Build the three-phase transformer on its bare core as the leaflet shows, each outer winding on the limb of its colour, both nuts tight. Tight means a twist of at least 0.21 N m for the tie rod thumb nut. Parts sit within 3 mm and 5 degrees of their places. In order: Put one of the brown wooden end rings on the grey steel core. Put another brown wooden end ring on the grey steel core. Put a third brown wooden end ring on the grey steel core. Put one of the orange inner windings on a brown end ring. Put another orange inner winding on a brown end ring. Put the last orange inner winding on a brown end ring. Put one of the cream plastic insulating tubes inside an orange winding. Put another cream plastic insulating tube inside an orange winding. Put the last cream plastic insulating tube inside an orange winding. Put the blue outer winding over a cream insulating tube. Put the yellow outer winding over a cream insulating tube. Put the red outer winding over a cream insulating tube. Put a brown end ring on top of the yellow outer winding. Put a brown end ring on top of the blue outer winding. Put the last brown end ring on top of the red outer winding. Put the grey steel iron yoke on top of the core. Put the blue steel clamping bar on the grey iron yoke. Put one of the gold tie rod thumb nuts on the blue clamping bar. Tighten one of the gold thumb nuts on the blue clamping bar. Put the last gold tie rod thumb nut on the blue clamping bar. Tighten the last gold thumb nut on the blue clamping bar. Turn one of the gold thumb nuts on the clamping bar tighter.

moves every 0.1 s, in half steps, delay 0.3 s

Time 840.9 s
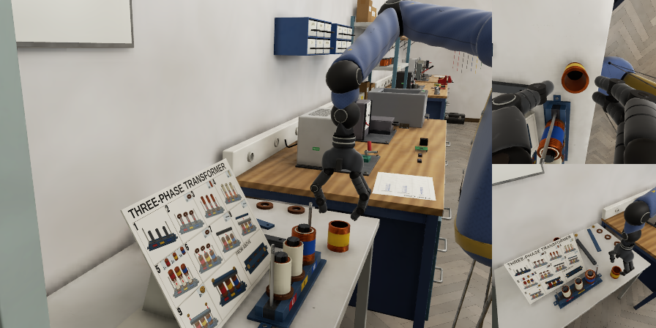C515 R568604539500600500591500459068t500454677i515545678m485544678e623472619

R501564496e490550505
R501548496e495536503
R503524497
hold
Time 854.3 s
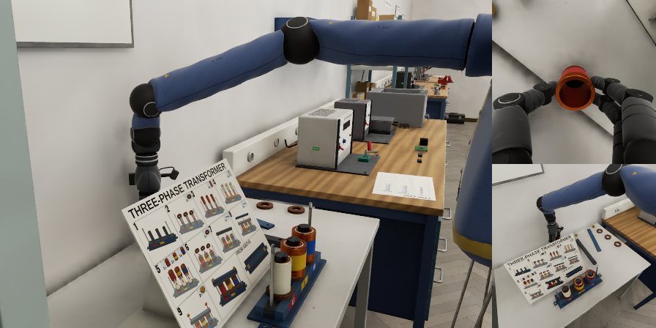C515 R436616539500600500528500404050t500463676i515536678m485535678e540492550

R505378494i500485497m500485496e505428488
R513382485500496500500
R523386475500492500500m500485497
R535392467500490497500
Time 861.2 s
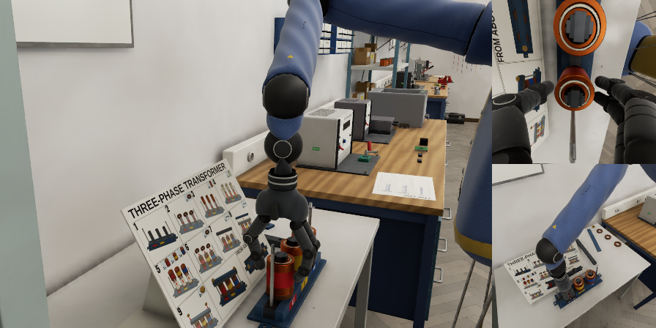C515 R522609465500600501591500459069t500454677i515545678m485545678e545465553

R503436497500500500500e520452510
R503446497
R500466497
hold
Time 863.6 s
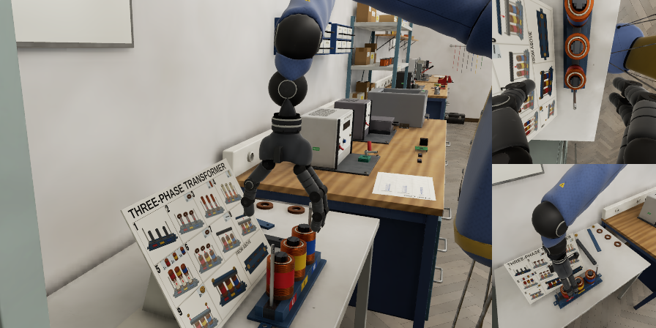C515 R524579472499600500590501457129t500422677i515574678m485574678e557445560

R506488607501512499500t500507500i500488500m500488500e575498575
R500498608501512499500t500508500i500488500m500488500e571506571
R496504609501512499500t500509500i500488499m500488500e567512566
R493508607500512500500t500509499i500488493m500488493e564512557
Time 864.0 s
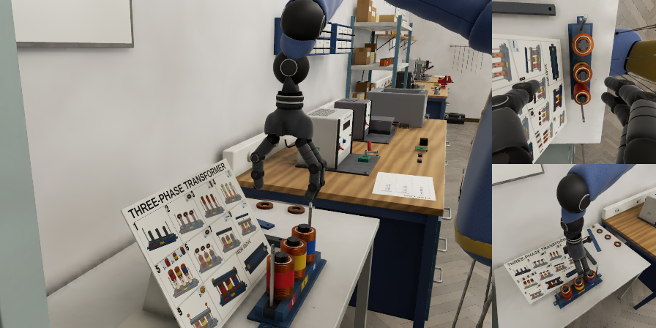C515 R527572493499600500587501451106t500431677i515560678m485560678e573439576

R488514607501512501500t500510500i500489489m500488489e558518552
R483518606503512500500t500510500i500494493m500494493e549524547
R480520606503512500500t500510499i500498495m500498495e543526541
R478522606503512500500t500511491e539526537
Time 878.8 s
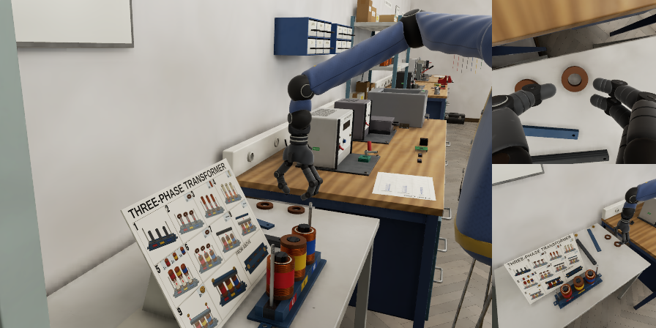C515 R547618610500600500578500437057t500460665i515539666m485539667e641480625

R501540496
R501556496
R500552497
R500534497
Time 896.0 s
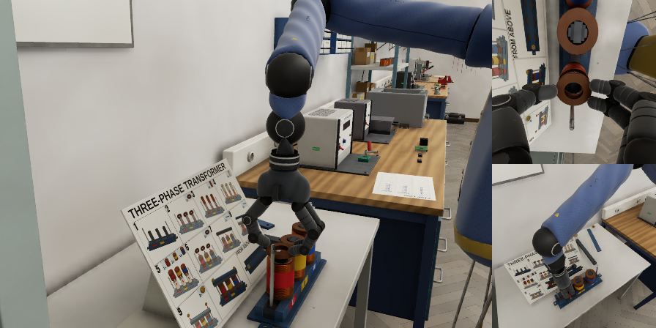C515 R522599465499600500592501460047t500463661i515533660m485533660e548470560

R498508496
R500504497
hold
hold
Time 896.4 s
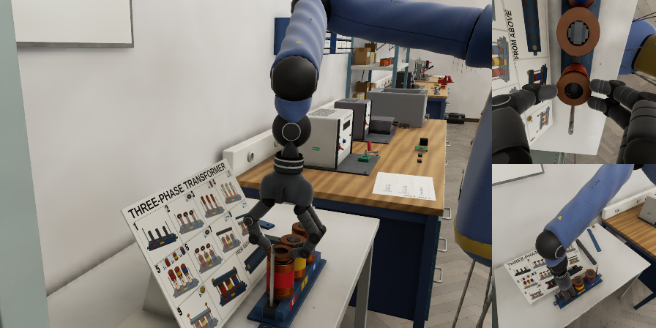C515 R522601465495600501591505460047t500463661i515533660m485533660e548470560

hold
R501504496
R501508496
hold
hold
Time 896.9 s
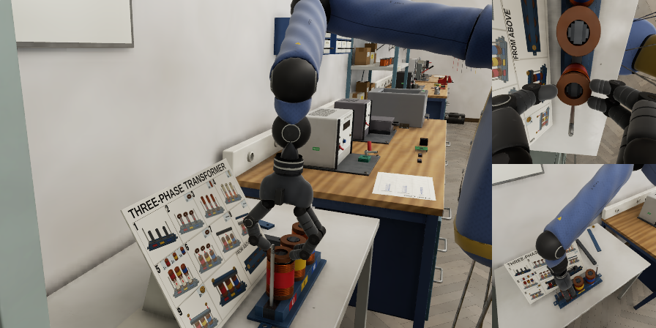C515 R522601465495600501591505460047t500463661i515533660m485533660e548471560

hold
Rt500503499i500498500m500497500
Rt500499500i500499500m500499500
Rt500498502i500502500m500502500
Rt500497504i500503502m500503502
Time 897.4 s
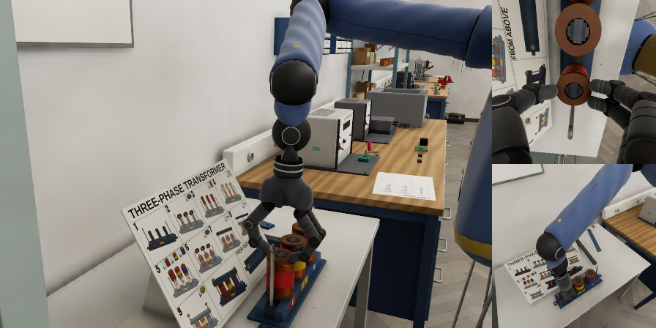C515 R522602465495600501591505460047t500463661i515533660m485533660e548472560

Rt500497506i500506507m500506507
Rt500499502i500505506m500505506
hold
hold
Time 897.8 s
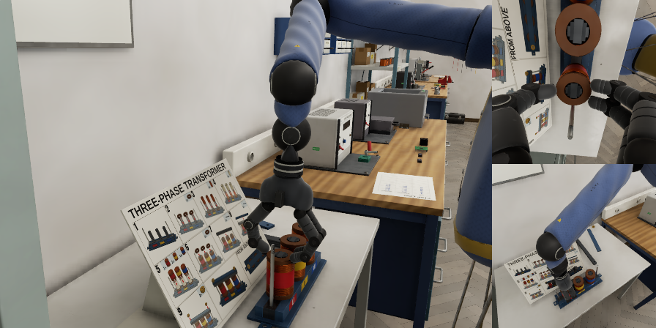C515 R522602465495600501591505460052t500460664i515535662m485535662e548472560

hold
hold
R501484496t500499500
R501458496t500499501
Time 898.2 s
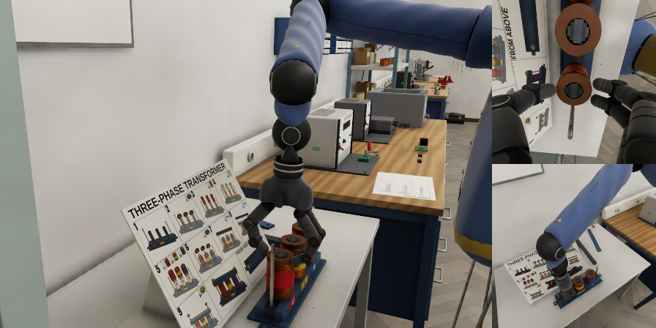C515 R522602465495600501591505460057t500460665i515539667m485539667e548472560

R498436511500508500500
R491426537500520500500e539448537
R484430560500532500500e550452552
R480440571499538499500t500501499e554464559
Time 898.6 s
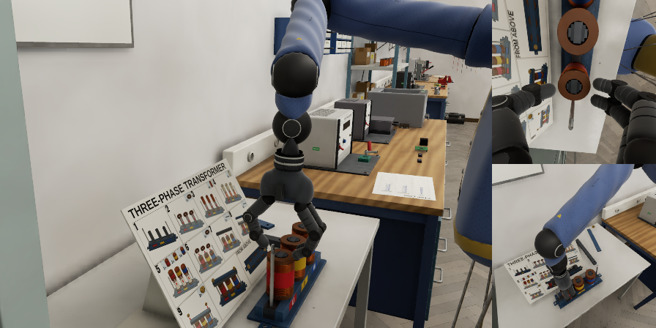C515 R522597465495600501591505460058t500459666i515539667m485539667e548469560

R479450575499540499500
R477454576499540499500e554472551
R479456575500540500500e554444535
R480458573500540500500e553442528
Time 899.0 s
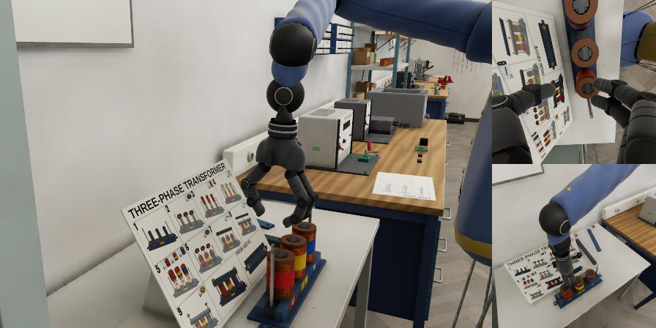C515 R519584478495600501579504439057t500459666i515539667m485539667e558460570

R481458572501540499500
R480462573501538499500
R477464576500540500500
R479466575499540499500
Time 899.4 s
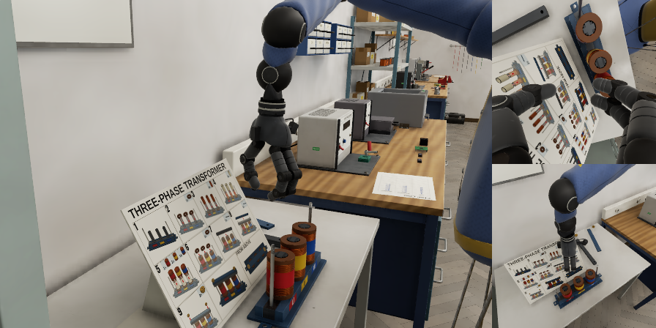C515 R515575494495600501559504419057t500460665i515539667m485539667e569450578

R482466575499540499500
R481468572500538500500e541484526
R480468573501540499500e537460509
R479468572501540499500e533460505
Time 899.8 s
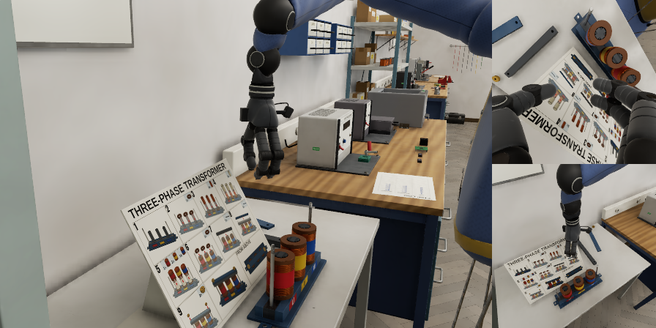C515 R510568511497600501533502406057t500460665i515539667m485539667e579447587

R479470572500540500500e533480514
R479476575500538500500e530498521
R480478579499540499500
R480480576500540497500
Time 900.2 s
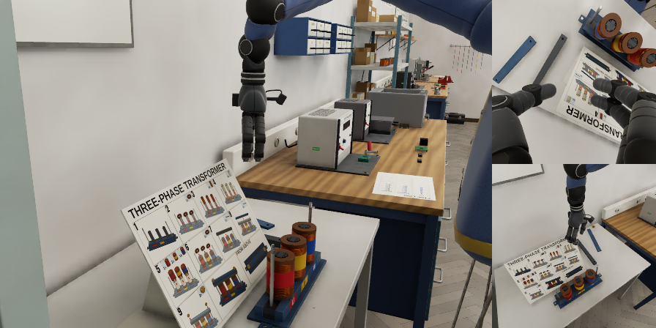C515 R506561527498600501504501400057t500460665i515539667m485539667e587441590

R480486573501540499500e515496508
R479492572501540499500e513480498
R482514562500534500500e506498503
R488552546500524500500e494540516
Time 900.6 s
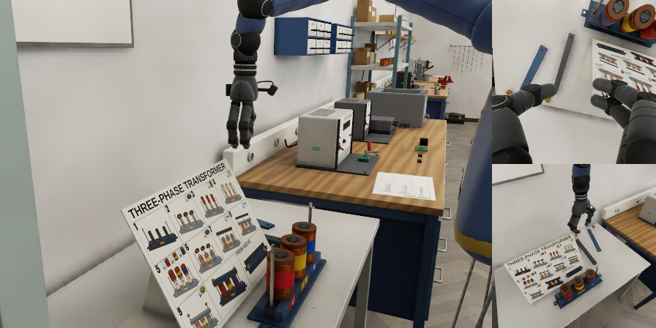C515 R502558541499600500479500402057t500460665i515539667m485539667e593441594

R496586529500514500500e483576525
R498608511e477584523
R500612500501502501500e475576516
R503614494e472574510
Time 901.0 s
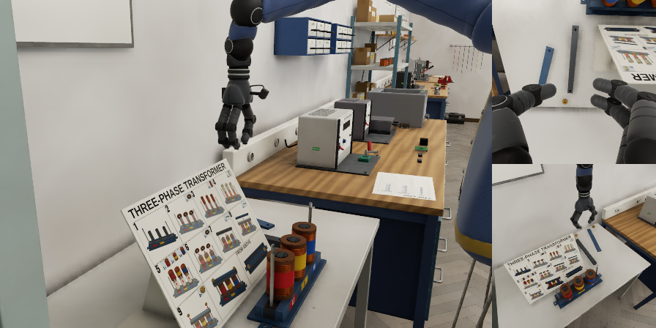C515 R498564555500600500455500411057t500460665i515539667m485539667e594442595

R504610493e472576507
R503612494e476572506
R503596497e482564505
R503576497
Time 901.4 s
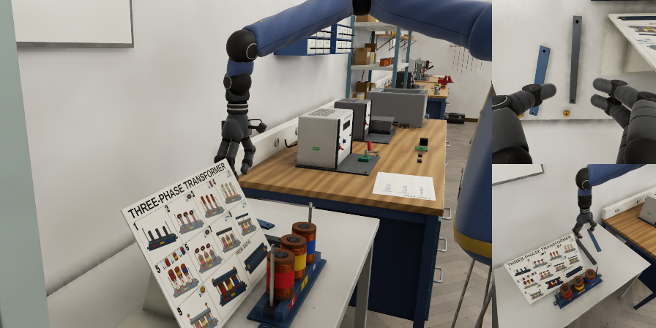C515 R497585557501600500453500412057t500460665i515539667m485539667e589457599

R501546499
R501520496
hold
hold
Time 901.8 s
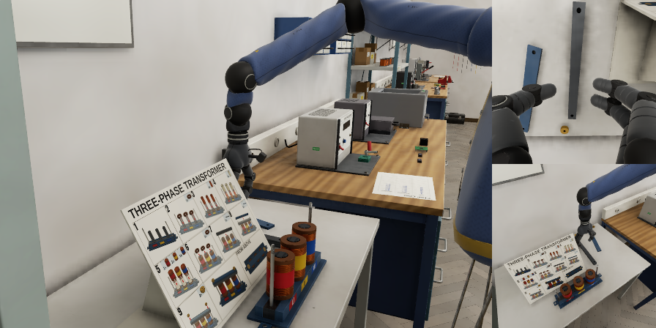C515 R498607557501600500453500412057t500460665i515539667m485539667e585470599

hold
R501512496t500507494i500491493m500491493
R503530494t500505498i500499500m500498500
R502554491t500502500i500498500m500498500
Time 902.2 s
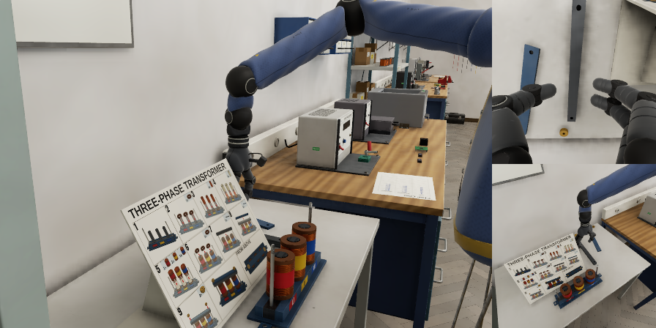C515 R498608556500600500453500411057t500460665i515539667m485539667e584472600

R501570493t500503497i500498497m500497497e483546495
R503578494t500501496i500497495m500497495
R501572496i500498496m500498496
R503556497501500501500t500500499i500497499m500498499
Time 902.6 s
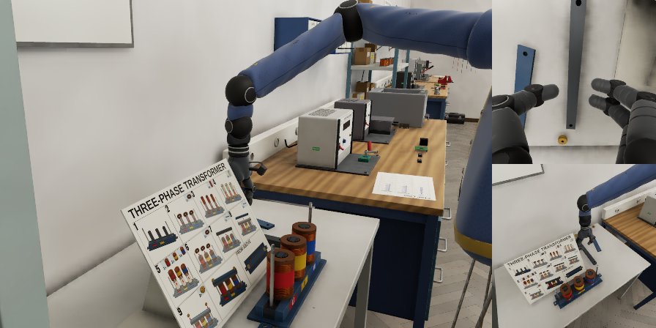C515 R498617556500600500453500411049t500464663i515536665m485536665e583476599

R501536499t500501500i500496500m500496500
R501516499t500502500
Rt500503500
Rt500503499i500499499m500499499
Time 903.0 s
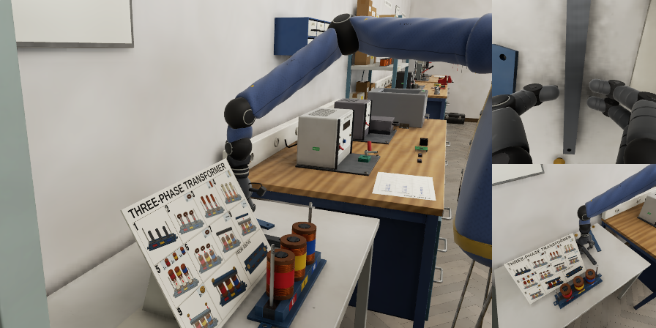C515 R498630555500600500454500411044t500466658i515532660m485532660e580486598

Rt500505499i500498499m500498499
Rt500503500i500497500m500496500
Rt500510501i500489501m500488501
Rt500510501i500489501
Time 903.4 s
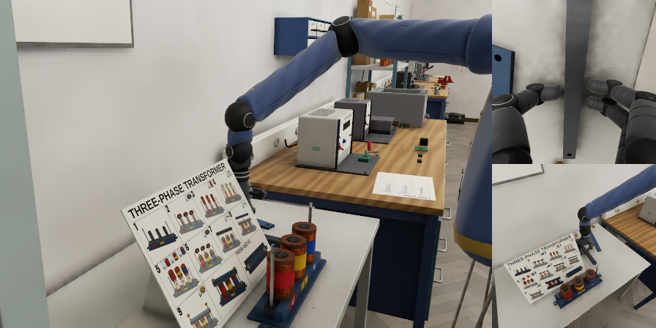C515 R498632556500600500453500411037t500469658i515529660m485528660e579488598

Rt500509500i500490500m500495500
Rt500499498i500498498m500497498
Rt500506494i500493495m500491495
Rt500513491i500487492m500485492
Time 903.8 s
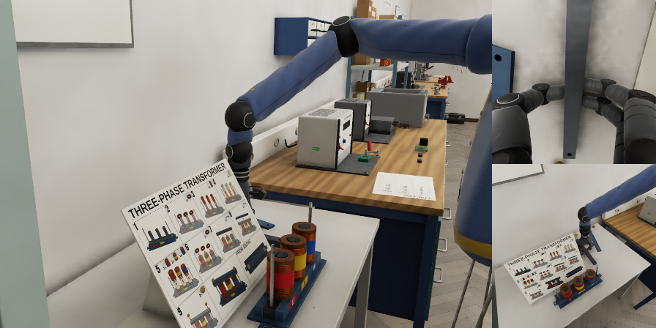C515 R498632556500600500453500411022t500476659i515521661m485521661e579488598

Rt500516491i500486492m500485492
Rt500517491i500485493m500484492
hold
hold
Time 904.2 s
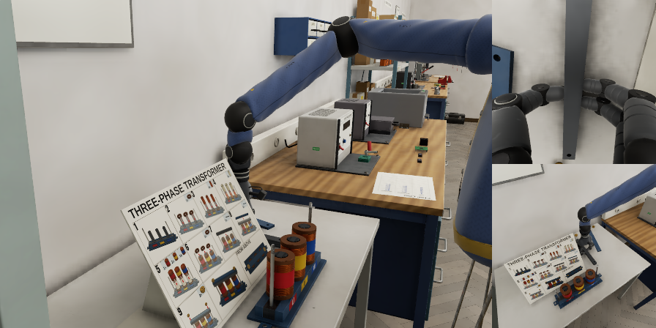C515 R498633555500600500454500411020t500477657i515519659m485519660e579488598

R500490497
R500482497
R500472497
R501456499
R507428498500498500500e513452504
R518400498500496500500
R540390501500492500500
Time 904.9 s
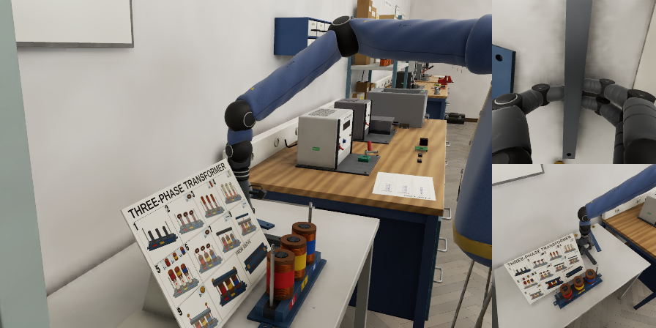C515 R498631556500600500454500411020t500477658i515519660m485519660e580487599

R562396502500488500500
R581412505501484499500e567440530
R588420504500482497500e568448529
R592426499500478497500e574450528
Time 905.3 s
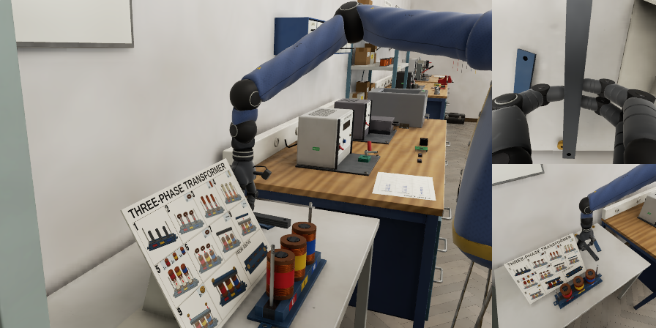C515 R501618556499600500455500411020t500477658i515519660m485519660e586475601

R596432492499474499500e576456525
R595434483499468499500e575454521
R594436476500464497500e569454516
R580440464501462499500e550462507
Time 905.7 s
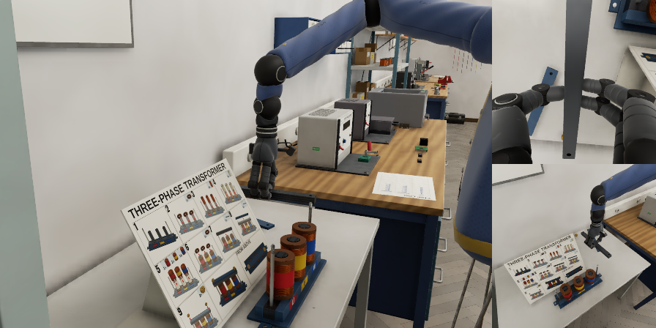C515 R520600557499600500468500405020t500477658i515519660m485519660e602464608

R563446454500462497500e533464500
R541452443500460497500e508468491
R526458435499460499500e491474484
R509464427499460499500e472476477
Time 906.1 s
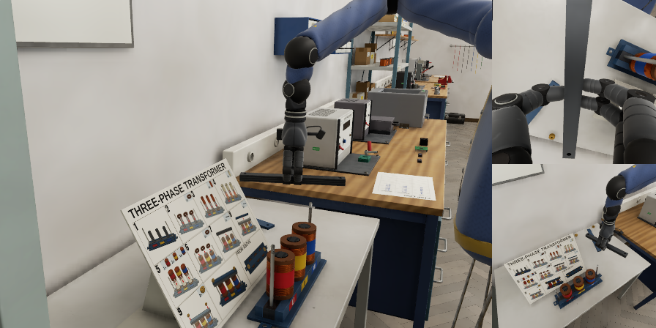C515 R539588553499600501492501400020t500477658i515519660m485519660e616454612

R497468422499460499500e456476468
R484472416500460500500e443476462
R477474412500460500500e434478457
R471476410500460500500e431482454
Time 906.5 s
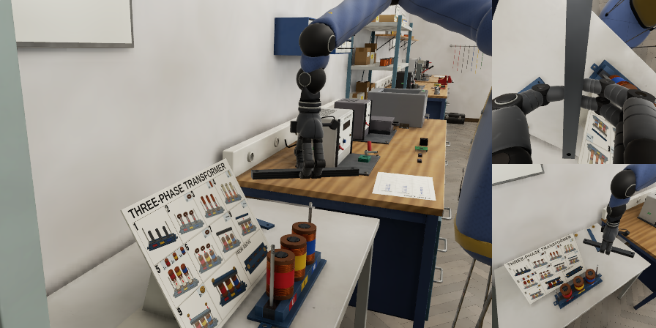C515 R545581541499600500520501402020t500477658i515519660m485519660e614448609

R468480410499460499500e428488449
R464482409499462499500e428488446
R464484409499462501500e429490442
R467488411499462501500e433492443
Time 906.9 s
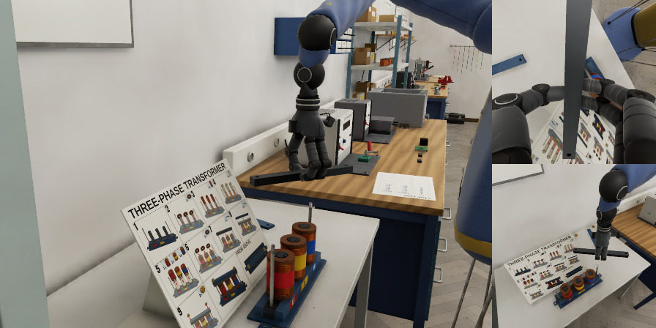C515 R541577524500600501547501412020t500477658i515519660m485519660e600443599

R474492412499460501500e437496444
R480494415499460501500e442498445
R486500420499462501500e446502446
R499512426500462500500e448510453
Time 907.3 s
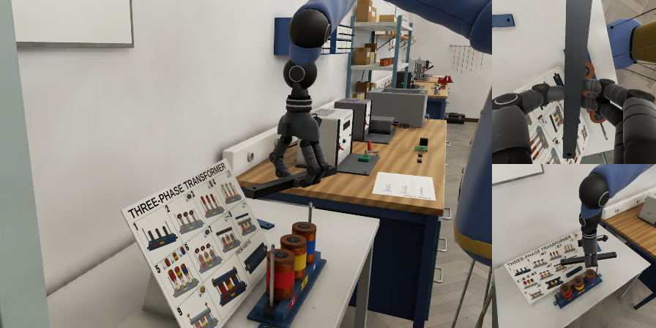C515 R533576506500600501570500428020t500477658i515519660m485519660e583440586

R508526437500466500500e454520462
R508536461499478501500e468530482
R505540486e482534500
R503522500e493526505
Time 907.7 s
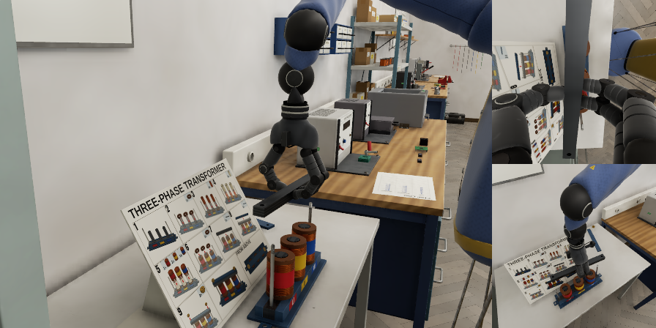C515 R530578489500600501587500451020t500477658i515519660m485519660e570440574

R503504500e500510506
R500490497e504500504
Re503498503
hold
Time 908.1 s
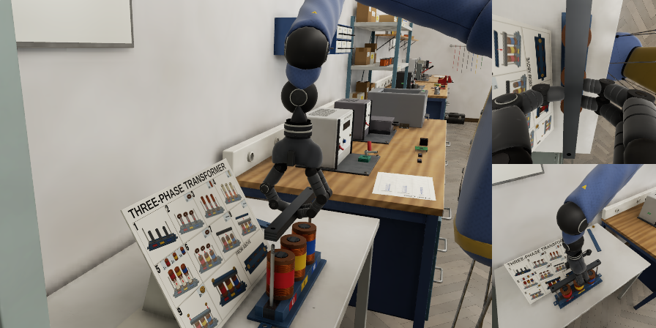C515 R531586484500600501592500460020t500477658i515519660m485519661e564446571

hold
hold
R501496499
R501500499
